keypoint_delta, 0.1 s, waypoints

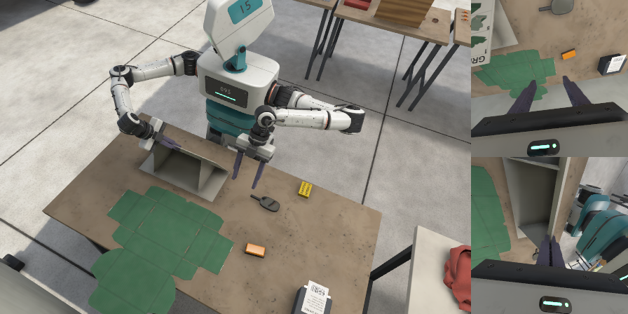R -212 982 782, 55 80 23, 38 -48 79, 3. L 72 894 564, -20 91 -37, 88 0 -47, 70. Base. Camera 1220, 3 80 60, 100 -4 0

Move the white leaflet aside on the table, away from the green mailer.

R456479527504499482505504473 L499500500502499501502500500 B500500500
